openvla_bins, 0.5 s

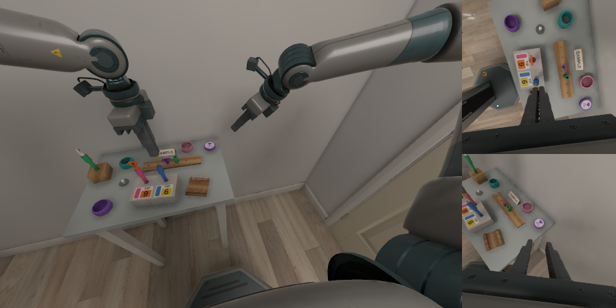R 27 -106 556, -46 33 82, 59 -58 56, 32. L -239 -8 477, 0 69 72, -12 -72 68, 3. Base. Camera 528, 0 -69 -72

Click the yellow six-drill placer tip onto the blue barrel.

128 128 128 128 128 128 65 128 131 130 128 128 128 0 128 128 128
